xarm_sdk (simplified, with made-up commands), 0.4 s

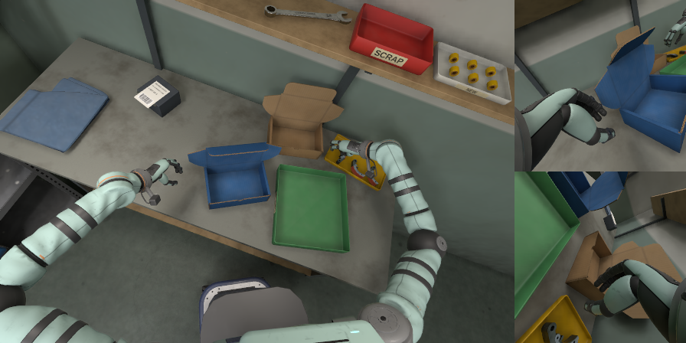R 620 -383 959, 33 -9 -94, 53 84 10, 28, tips 13 19 105, 18 59 106, 3 60 105. L 538 207 1000, 0 -45 -89, -92 34 -17, 24, tips 13 -21 105, 18 -57 105, 3 -58 105. Base. Camera 211 107 1757, 39 -19 -90, -13 -98 15
right.set_servo_cartesian([620.0, -382.7, 959.5, 173.9, 19.1, 146.1])
right.set_gripper_position(295)
right.move_thumb(13.2, 18.9, 105.0)
right.move_index(17.5, 59.4, 105.8)
right.move_middle(3.0, 59.6, 105.3)
left.set_servo_cartesian([537.7, 206.6, 1000.0, -169.1, -24.6, -114.9])
left.set_gripper_position(252)
left.move_thumb(12.6, -21.1, 104.7)
left.move_index(17.9, -57.4, 105.2)
left.move_middle(3.2, -57.7, 105.3)
base.move(0.0, 0.0, 0.0)

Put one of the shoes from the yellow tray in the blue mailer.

right.set_servo_cartesian([647.3, -442.5, 945.8, 173.0, 25.5, 144.8])
right.move_thumb(13.3, 18.3, 105.0)
right.move_index(17.5, 59.6, 105.9)
right.move_middle(2.5, 60.0, 105.3)
left.set_servo_cartesian([537.8, 206.5, 999.9, -169.1, -24.7, -114.9])
left.move_thumb(13.1, -20.5, 104.4)
left.move_index(17.8, -57.3, 105.3)
left.move_middle(3.2, -57.1, 104.9)
base.move(0.0, -0.2, 0.0)
